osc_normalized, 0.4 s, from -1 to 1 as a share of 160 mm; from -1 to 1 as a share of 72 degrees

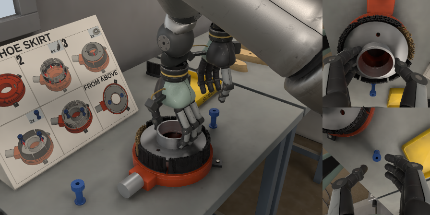R 401 -155 114, -1 0 -100, 78 -63 0, 38, tips 0 -29 145, 23 27 146, 0 27 147, -23 27 147. L 437 28 84, 0 0 -100, 98 -19 1, 74, tips 0 45 145, 23 -39 147, 0 -46 147, -23 -40 147. Base. Camera 121 671 593, 40 -75 -53, -88 -48 0

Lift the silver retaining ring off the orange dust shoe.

[0.000, 0.000, 0.000, 0.000, 0.000, 0.000, 0.39, 0.000, 0.000, 0.000, 0.000, 0.000, 0.000, 0.000, 0.000, 0.000, 0.000, 0.000, 0.000, -0.003, -0.002, 0.254, 0.000, 0.000, 0.000, 0.06, 0.000, 0.068, 0.012, 0.000, -0.037, 0.001, 0.000, -0.023, 0.000, 0.000, -0.031, 0.000, 0.000, 0.000, 0.000]
